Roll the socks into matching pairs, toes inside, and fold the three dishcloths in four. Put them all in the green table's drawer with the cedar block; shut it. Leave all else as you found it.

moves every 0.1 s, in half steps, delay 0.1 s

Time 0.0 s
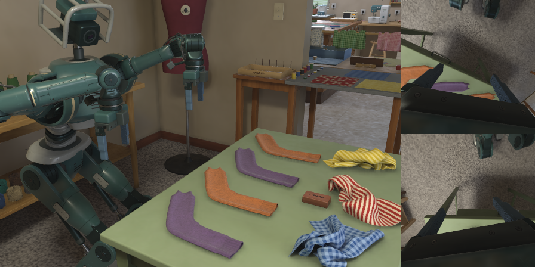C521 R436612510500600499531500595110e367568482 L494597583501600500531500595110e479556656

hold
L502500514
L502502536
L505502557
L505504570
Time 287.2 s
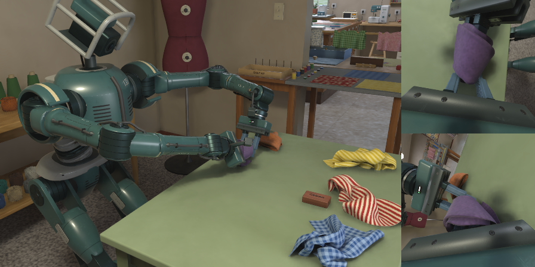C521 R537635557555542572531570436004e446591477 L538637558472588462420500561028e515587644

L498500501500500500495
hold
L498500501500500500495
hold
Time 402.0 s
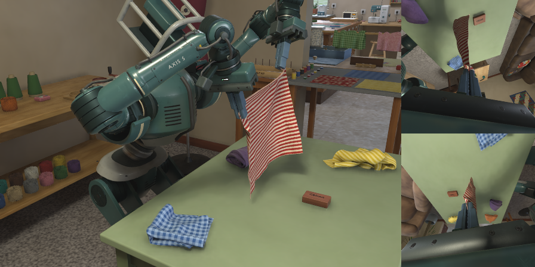C521 R523573469527595516414516549002e444557444 L554554516482582446556464426001e557533617

R487476494479510504500 L496532505499478510500
R489476495479510504500 L495528503498478511500
R492478498479508504500 L495522503499478510500
R493478500479508504500 L495520503499480510500
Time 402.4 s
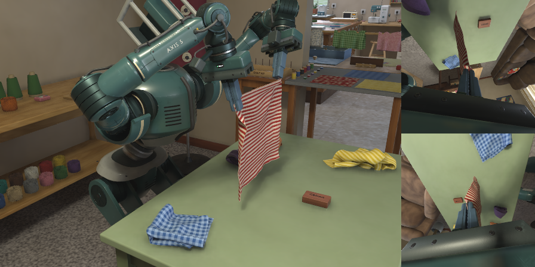C521 R521568468524597499417521551002e446552447 L553560517484580443570468436001e557533621

R496480501481508503500 L497516502499480510500
R496484501482508502500e502470518 L498512504499482510500
R498492501488506501500e499478513
Re499490506 L500502500501496502500
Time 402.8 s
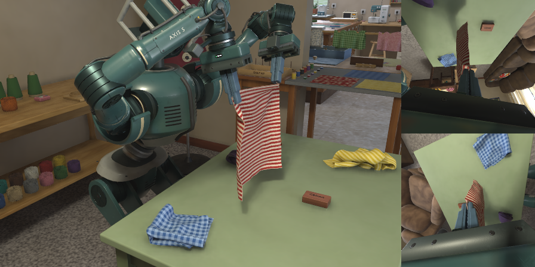C521 R520564469522597486419526553002e446546450 L552562518486579440578472445001e556533624

R500500500500500500500
R499500498
hold
hold
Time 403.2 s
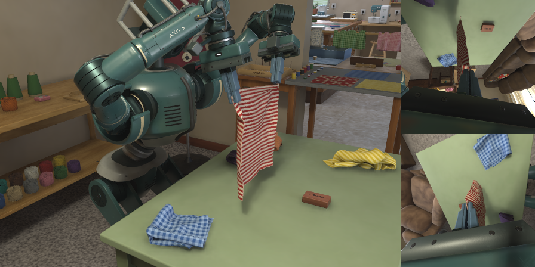C521 R520564468522597486419526553002e446546450 L552563518486579441579473445001e556533624

hold
hold
hold
hold
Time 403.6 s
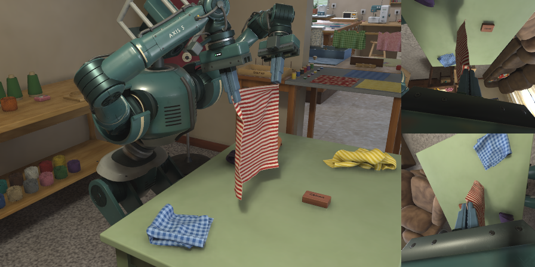C521 R520564468522597486419526553002e446546450 L552563518486579441579473445001e556533624

hold
hold
hold
hold
